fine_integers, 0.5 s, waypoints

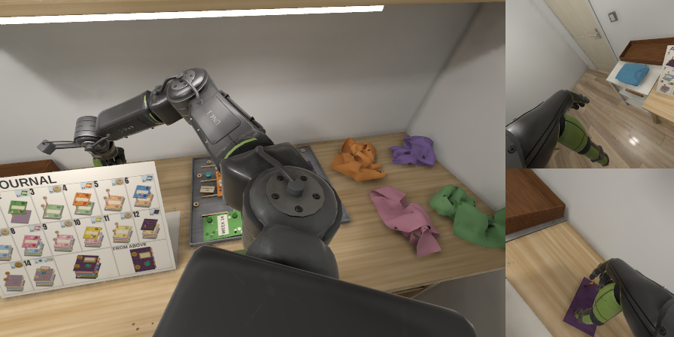R 606 -431 97, -3 21 -98, 67 -72 -17, 43, tips 15 7 124, 15 86 125, 6 44 74, -10 40 66, -22 39 59. L 498 221 524, 0 0 -100, -100 0 0, 96, tips 15 12 123, 21 -106 124, 4 -106 125, -13 -107 122, -28 -104 102. Base. Head -75 45. Camera 45 -80 621, 18 -69 -70, -97 -26 0
60649,-43111,9749,-27400,-10519,-721,4268,1487,734,12443,1485,8641,12522,618,4363,7417,-952,4017,6623,-2151,3877,5948,49787,22133,52371,22211,-22197,-26,9600,1504,1200,12308,2109,-10564,12424,399,-10618,12530,-1254,-10691,12154,-2814,-10437,10222,0,0,0,-13092,7794

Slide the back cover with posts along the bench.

60173,-43213,6223,-27330,-10657,-826,4266,1476,680,12422,1490,8658,12517,613,4389,7392,-960,4032,6571,-2114,3881,5925,49807,22146,52359,22219,-22204,-13,9600,1504,1200,12308,2109,-10564,12424,399,-10618,12530,-1254,-10691,12154,-2814,-10437,10222,-13,-7,0,-13090,7793
